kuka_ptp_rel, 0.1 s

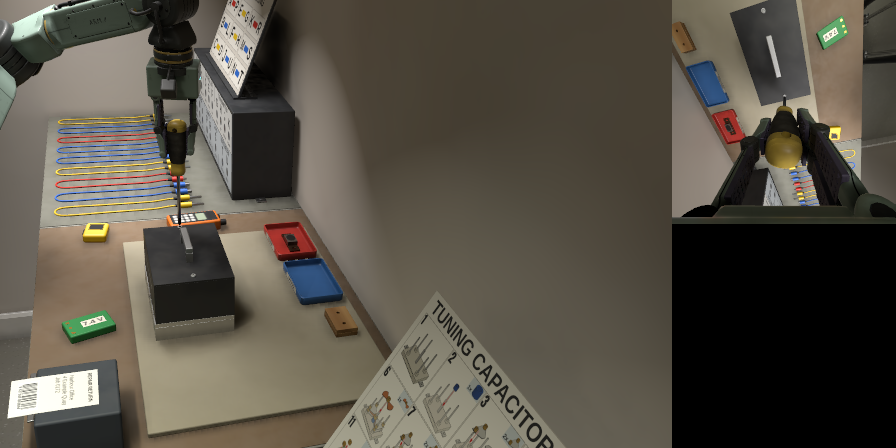R joints -77 115 61 105 -121 -109 -115, 609 121 291, 2 5 -100, -97 24 -1, 32. Torso joints 617. Base. Camera 473 -1078 750, 31 84 -45, 95 -31 7

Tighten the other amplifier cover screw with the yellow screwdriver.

PTP_REL {A1 0.21, A2 -0.58, A3 -0.08, A4 0.37, A5 0.46, A6 -0.16, A7 1.38}
GRIP(22.8)
